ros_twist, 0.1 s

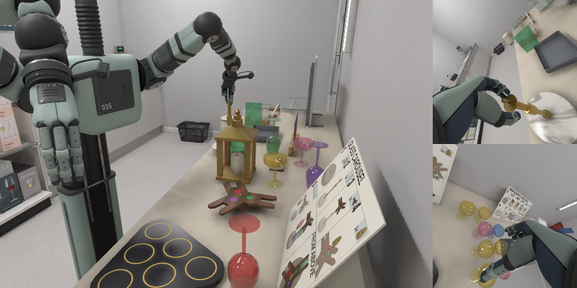R 487 -365 348, 0 0 -100, 87 -50 0, 81, tips 13 -10 103, 18 89 104, 3 90 105, -11 90 102. L 212 563 255, 0 0 -100, 71 -71 0, 38, tips 12 -14 105, 20 -65 105, 5 -64 105, -8 -34 55. Base. Camera 881 -579 513, -52 79 -33, 84 54 -1

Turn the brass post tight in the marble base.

right_twist: {linear: {x: -0.002, y: 0.005, z: 0.003}, angular: {x: 0.00, y: 0.00, z: 0.00}}
right_gripper: {position: 0.081}
right_thumb: {thumb_x: 0.000, thumb_y: 0.000, thumb_z: 0.000}
right_index: {index_x: 0.000, index_y: 0.000, index_z: 0.000}
right_middle: {middle_x: 0.000, middle_y: 0.000, middle_z: 0.000}
right_ring: {ring_x: 0.000, ring_y: 0.000, ring_z: 0.000}
left_twist: {linear: {x: -0.003, y: 0.007, z: -0.005}, angular: {x: -0.01, y: 0.04, z: 1.26}}
left_gripper: {position: 0.035}
left_thumb: {thumb_x: 0.003, thumb_y: -0.033, thumb_z: 0.000}
left_index: {index_x: 0.000, index_y: 0.021, index_z: 0.000}
left_middle: {middle_x: 0.000, middle_y: 0.020, middle_z: 0.000}
left_ring: {ring_x: 0.000, ring_y: 0.000, ring_z: 0.000}
cmd_vel: {linear: {x: 0.000, y: 0.000}, angular: {z: 0.00}}
